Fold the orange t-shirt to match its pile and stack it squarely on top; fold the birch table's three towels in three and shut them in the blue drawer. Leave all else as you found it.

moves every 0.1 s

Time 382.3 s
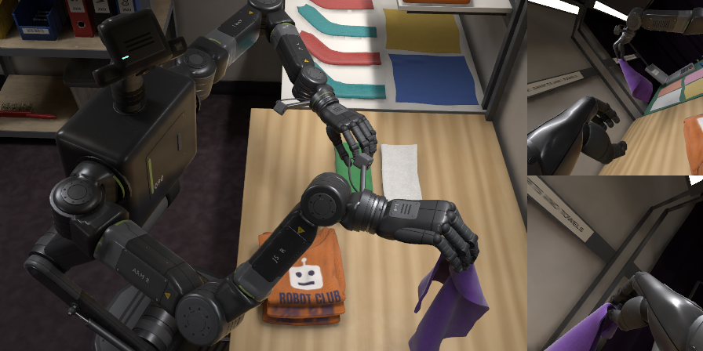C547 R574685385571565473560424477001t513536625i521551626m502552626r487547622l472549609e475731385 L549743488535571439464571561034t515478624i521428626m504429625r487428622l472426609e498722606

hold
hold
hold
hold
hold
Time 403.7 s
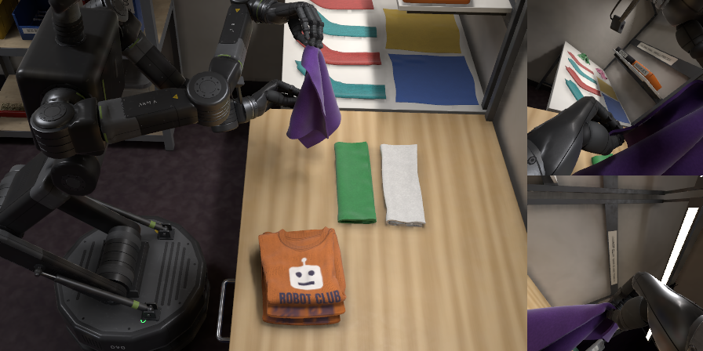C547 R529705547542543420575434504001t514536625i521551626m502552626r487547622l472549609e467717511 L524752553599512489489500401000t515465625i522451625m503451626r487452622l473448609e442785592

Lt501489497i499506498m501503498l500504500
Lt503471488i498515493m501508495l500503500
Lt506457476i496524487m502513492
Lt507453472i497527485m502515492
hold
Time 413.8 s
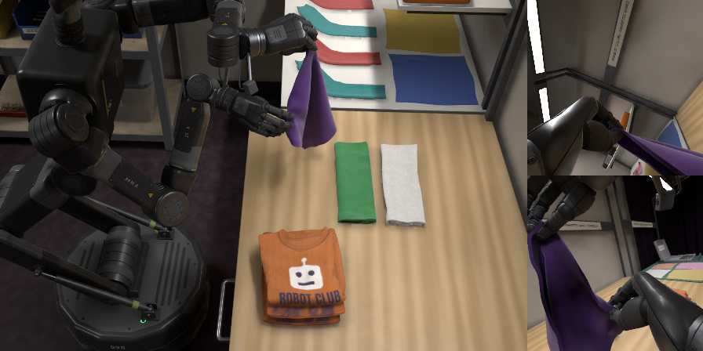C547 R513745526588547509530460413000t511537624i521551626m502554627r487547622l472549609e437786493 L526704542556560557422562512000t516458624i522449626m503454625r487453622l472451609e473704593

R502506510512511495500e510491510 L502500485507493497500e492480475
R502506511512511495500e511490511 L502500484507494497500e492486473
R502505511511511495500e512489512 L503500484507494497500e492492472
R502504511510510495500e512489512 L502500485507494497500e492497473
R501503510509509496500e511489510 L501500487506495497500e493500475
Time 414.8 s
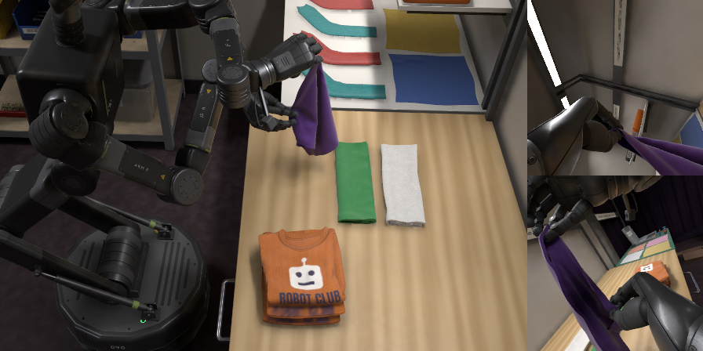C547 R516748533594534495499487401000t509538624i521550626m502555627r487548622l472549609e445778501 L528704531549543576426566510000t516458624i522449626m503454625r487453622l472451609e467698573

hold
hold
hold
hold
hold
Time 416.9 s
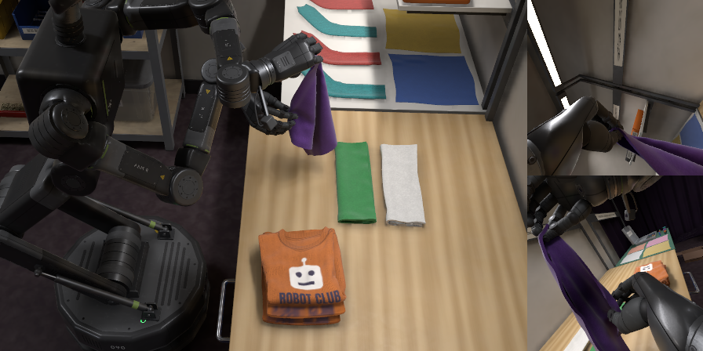C547 R515749533594535495499487401018t514532624i521563626m503566626r487564622l470567610e445778501 L528704531549543576426566510000t516458624i522449626m503454625r487453622l472451609e467698573

Rt501488501i500511499m501508499r500509499l501508499
R499498500t500497500i500503499m500503499r500505499l501505499
L499499500
Rm500499500l501501500
hold
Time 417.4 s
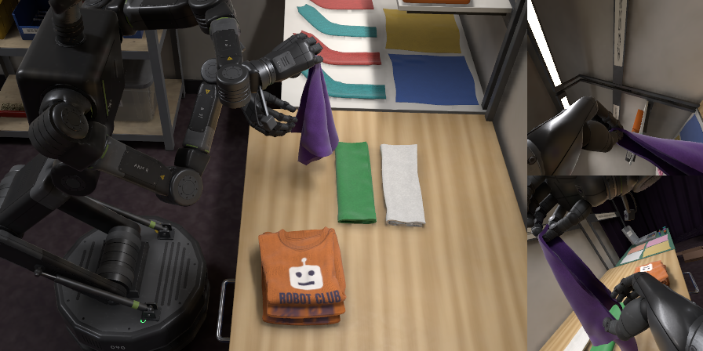C547 R515749533594534495499487401037t515521624i521573625m504573625r487573621l472575609e445778501 L528704530549543576426566510000t516458624i522449626m503454625r487453622l472451609e467698573

hold
hold
R499499501
R499499502
hold
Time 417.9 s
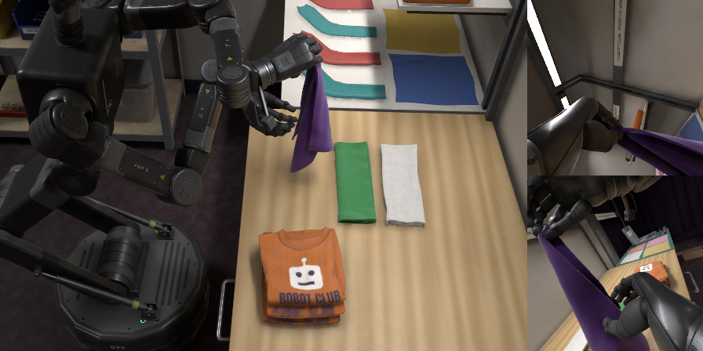C547 R515749533594534495499487401037t515521624i521572625m504572625r487573621l472575609e445778501 L528704530549543576426566510000t516458624i522449626m503454625r487453622l472451609e467698573

hold
hold
hold
hold
hold
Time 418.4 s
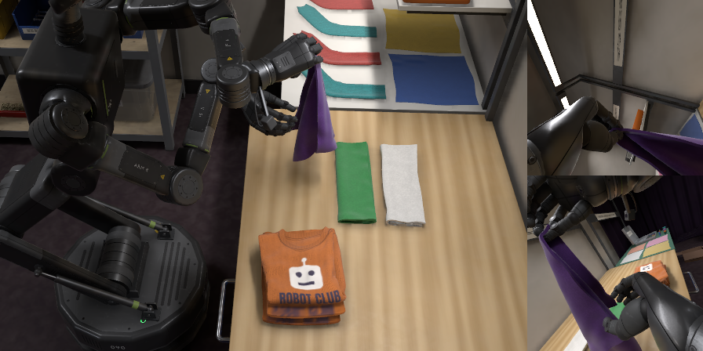C547 R515749534594534495499487401037t515521624i521572625m504572625r487573621l472575609e445778501 L528704530549543576426566510000t516458624i522449626m503454625r487453622l472451609e467698573

hold
hold
R495499500
R491499500
R487498500e492507502
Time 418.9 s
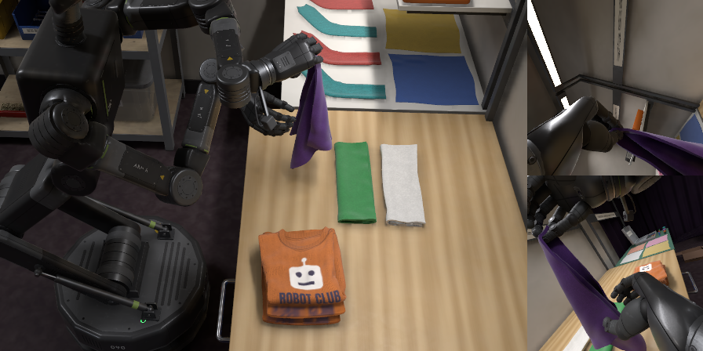C547 R514749534594535495500487401037t515521624i521572625m504572625r487573621l472575609e444778501 L528704530549543576426566510000t516458624i522449626m503454625r487453622l472451609e467698573

R483498500500500499500e488510504
R480498500e486512505
R480500499500499499500e486511503
R481503499499498500500e486511499
R482506499498498500500
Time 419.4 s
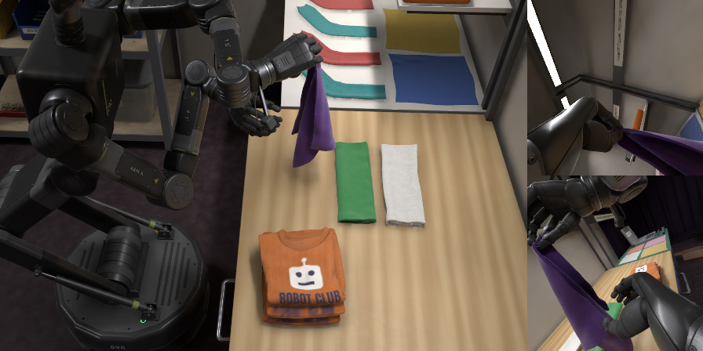C547 R505749533594534496501487401037t515521624i521572625m504572625r487573621l472575609e438784502 L528704531549543576426566510000t516458624i522449626m503454625r487453622l472451609e467698573

R483510500498498500500
R486511500498498500500
R489511500499498500500
R492508500499498500500
hold
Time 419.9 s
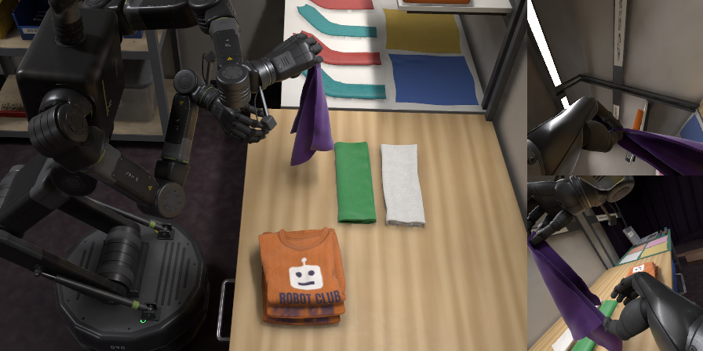C547 R499754533594534499505484401037t515521624i521572625m504572625r487573621l472575609e433788498 L528704530549543576426566510000t516458624i522449626m503454625r487453622l472451609e467698573

R498501501
hold
hold
hold
hold
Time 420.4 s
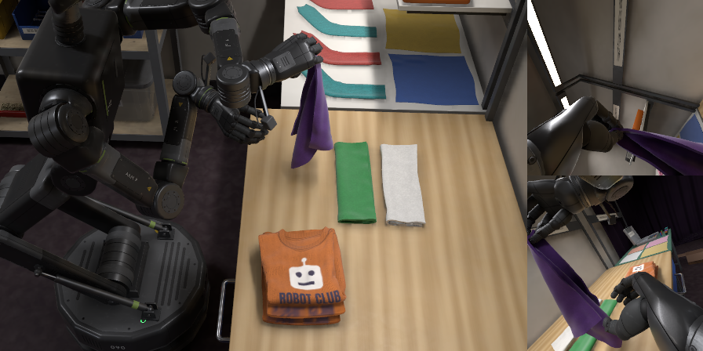C547 R498755533594534499505484401037t515521624i521572625m504572625r487573621l472575609e432788498 L528704530549543576426566510000t516458624i522449626m503454625r487453622l472451609e467698573

hold
hold
hold
hold
hold
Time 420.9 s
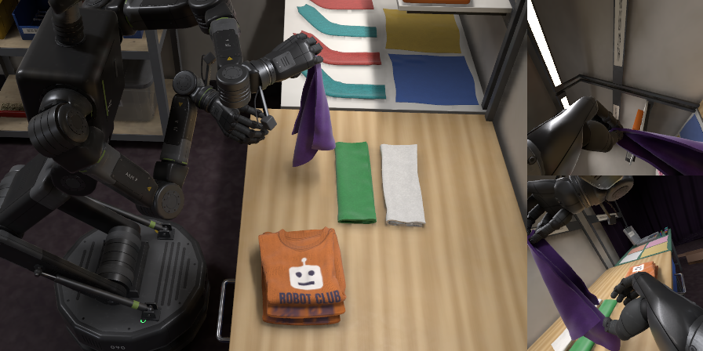C547 R499755533594534499505484401037t515521624i521572625m504572625r487573621l472575609e432788498 L528704530549543576426566510000t516458624i522449626m503454625r487453622l472451609e467698573

hold
hold
hold
hold
hold
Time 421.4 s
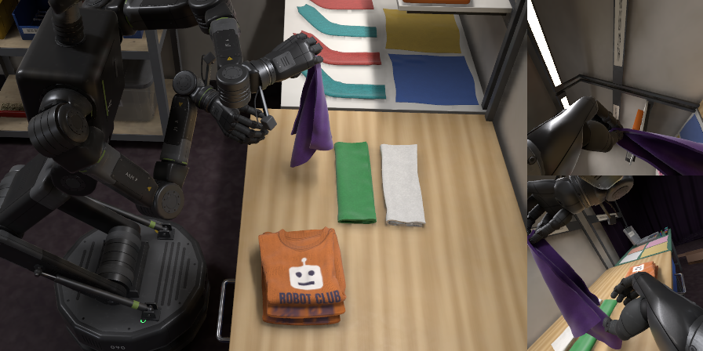C547 R499755533594534499505484401037t515521624i521572625m504572625r487573621l472575609e432788498 L528704530549543576426566510000t516458624i522449626m503454625r487453622l472451609e467698573

hold
hold
hold
hold
hold
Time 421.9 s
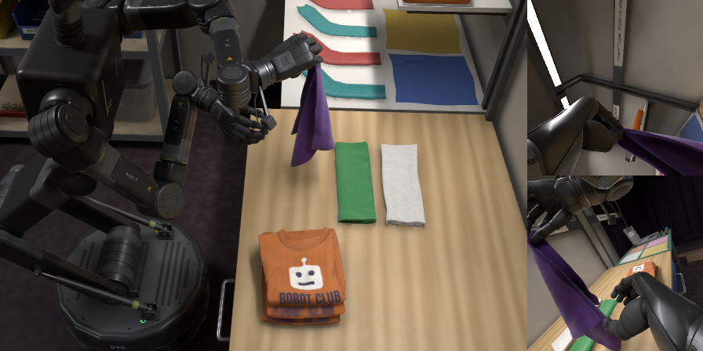C547 R499755533594534499505484401037t515521624i521572625m504572625r487573621l472575609e432788498 L528704530549543576426566510000t516458624i522449626m503454625r487453622l472451609e467698573

hold
hold
hold
hold
hold
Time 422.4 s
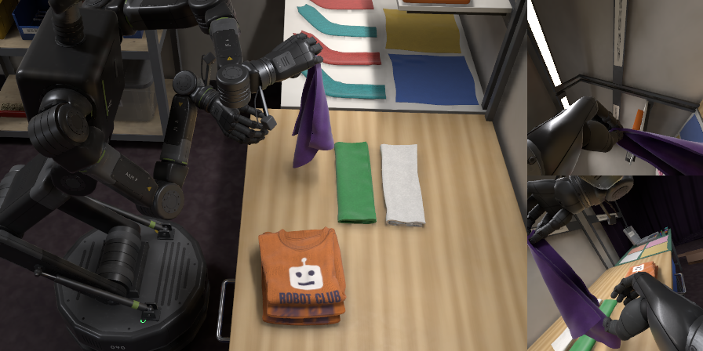C547 R499755533594534499505484401037t515521624i521572625m504572625r487573621l472575609e432788498 L528704530549543576426566510000t516458624i522449626m503454625r487453622l472451609e467698573

R500499496500499499500t500504500i500496500m500496500r500496500l500496500e502500492
R502500491501498499500e502501485
R504501485502496498500t500504500i500499500m500499500e494505482
R505501481503495497500t501518496i500492498m500496499e485511482
R507502478503494497500t500503500i500499500m500499500e480513481
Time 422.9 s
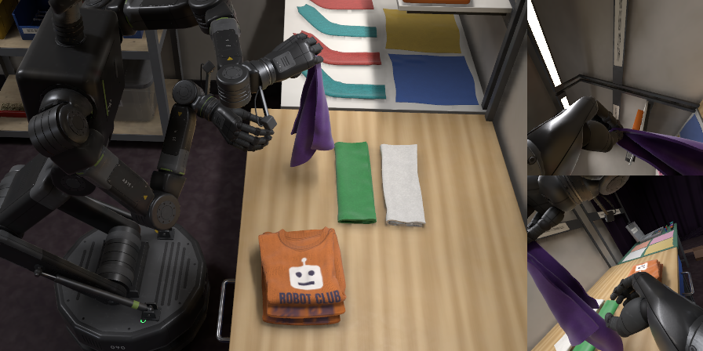C547 R501755527595531506510486401019t516533623i521566624m504568625r487569621l472571609e430790492 L528704530549543576426566510000t516458624i522449626m503454625r487453622l472451609e467698573

R508503478503494497500t501513497i500492499m500495499
R510503480503493497500t499491502i500503501m500501501
R511503483503493496500
R512503485503493496500
R512503488503493496500
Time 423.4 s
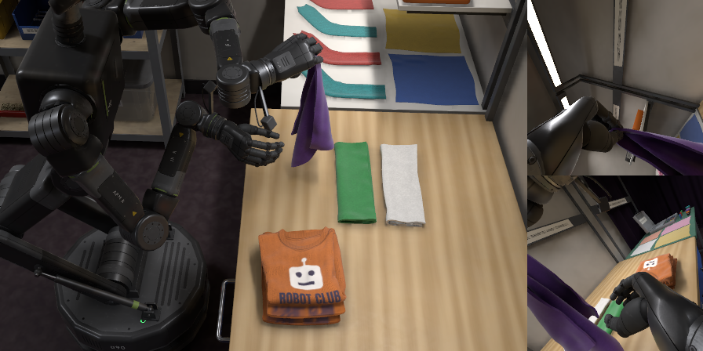C547 R506757518595525517520490403026t515526624i521568625m504568625r487569621l472571609e424793479 L528704530549543576426566510000t516458624i522448626m503454625r487453622l472451609e467698573

R513503491503493497500
R514503495503493497500
R516503497504494497500
R517504500505494497500e502496487
R518503502505493496500
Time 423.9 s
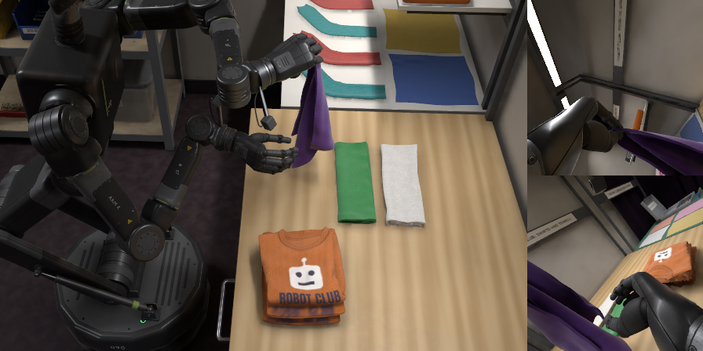C547 R515759516593518531532496405028t515525624i521568625m504568626r487569621l472571609e423792471 L528704530549543576426566510000t516458624i522448626m503454625r487453622l472451609e467698573

R519503503505493497500
R519503504504494497500
R519502505503495498500
R519501506502497499500
R518499507e513494505
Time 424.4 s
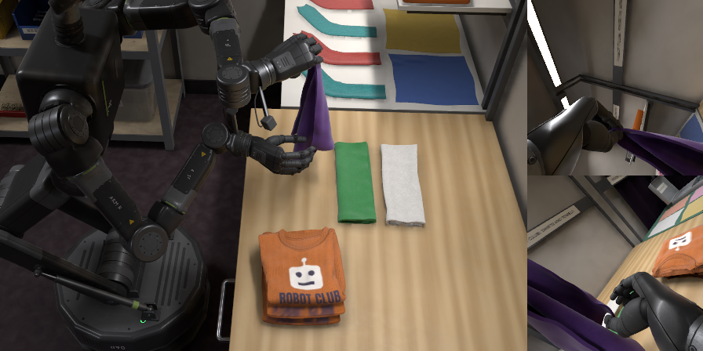C547 R525760518591512539540500408028t515525624i521568625m504568626r487569621l472571609e426790469 L528704530549543576426566510000t516458624i522448626m503454625r487453622l472451609e467698573

R517499506
R515499504
R512499501
R508498500
R504498500
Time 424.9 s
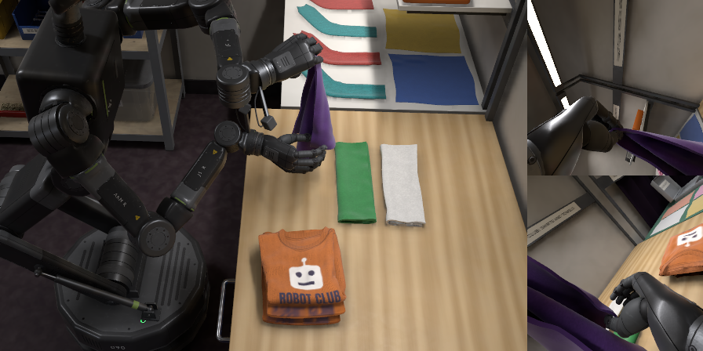C547 R532760519591512540540500408028t515525624i521568625m504568626r487569621l472571609e431788471 L528704530549543576426566510000t516458624i522448626m503454625r487453622l472451609e467698573

hold
hold
hold
hold
hold
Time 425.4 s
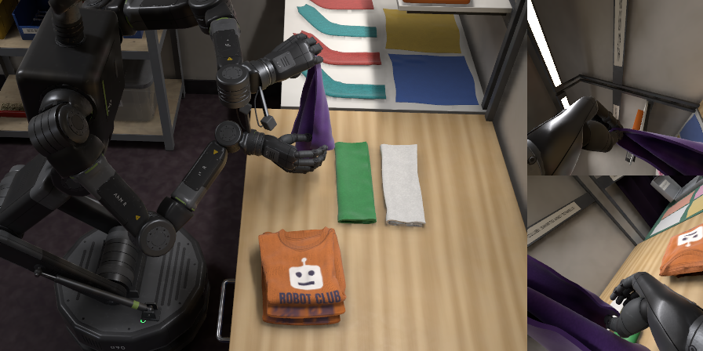C547 R532760519591512540540500408028t515525624i521568625m504568626r487569621l472571609e431788471 L528704530549543576426566510000t516458624i522448626m503454625r487453622l472451609e467698573

hold
hold
hold
hold
hold
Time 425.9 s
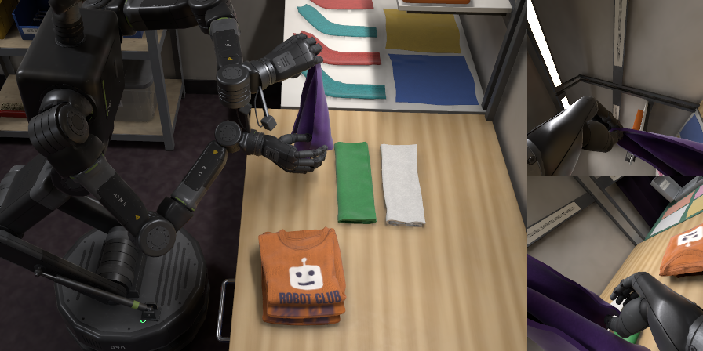C547 R532761519591512540540500408028t515525624i521568625m504568626r487569621l472571609e431788471 L528704530549543576426566510000t516458624i522448626m503454625r487453622l472451609e467698573

hold
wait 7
R499499502t500503500i500499500m500497500r500498500l500498500
R498499503t500506500i500496500m500495500r500495500l500495500
Rm500494500l500495500
R498499503t500505500i500496500m500494500r500495500l500495500
